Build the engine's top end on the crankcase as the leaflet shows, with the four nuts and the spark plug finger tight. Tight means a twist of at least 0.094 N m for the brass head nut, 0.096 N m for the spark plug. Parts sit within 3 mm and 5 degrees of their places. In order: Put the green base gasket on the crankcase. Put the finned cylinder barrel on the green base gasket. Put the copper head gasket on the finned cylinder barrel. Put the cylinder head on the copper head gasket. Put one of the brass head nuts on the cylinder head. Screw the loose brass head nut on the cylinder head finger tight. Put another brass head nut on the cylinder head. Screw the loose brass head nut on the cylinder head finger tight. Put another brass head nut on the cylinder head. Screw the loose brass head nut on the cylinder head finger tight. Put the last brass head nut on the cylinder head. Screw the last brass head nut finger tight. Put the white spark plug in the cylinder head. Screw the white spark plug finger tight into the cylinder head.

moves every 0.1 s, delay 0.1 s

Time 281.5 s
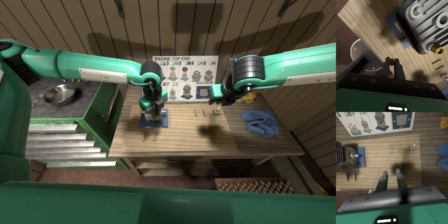C550 R551598343496591541599499513023e634514289 L487614338500600499567501574012e395542326 E502550

L488466516500466500500
L491476511500476500500
L494485507500484500500
L497493503
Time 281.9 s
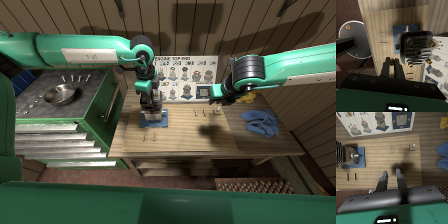C550 R551598343496591541599499513023e634514289 L482599346501600499523501597012e391535323 E502550

hold
hold
hold
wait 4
L497500503500496500500
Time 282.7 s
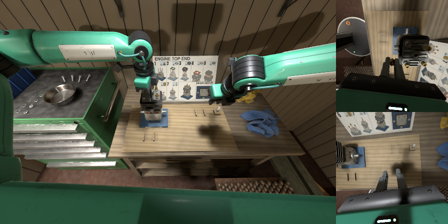C550 R551598343496591541599499513023e634514289 L481598347500600499517501598012e391534323 E502550

L494501508500492500500
L488502515500487500500
L484503521501484500500
L483505522501483500500e497501498
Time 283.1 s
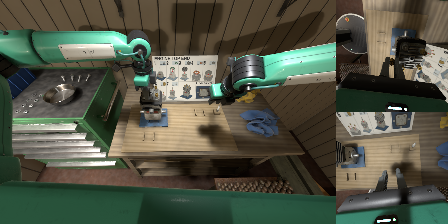C550 R551598343496591541599499513023e634514289 L479598350500600499507501600012e390535322 E502550

L485506518500485500500
L491507511500490500500
L496509505
L499509501
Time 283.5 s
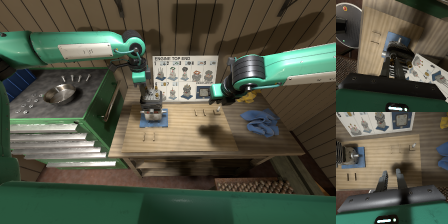C550 R551597343496591541599499513023e634514289 L473601358500600499486501599012e388536321 E502550

L499507499
L500505499
L500504499
L501501499
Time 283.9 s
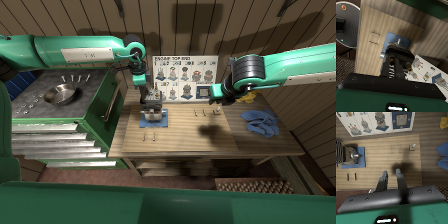C550 R551597343496591541599499513023e634514289 L473605359500600499485501599012e388537321 E502550

hold
hold
L501501499500523500500
L501501499500546500500
L501501499500557500500
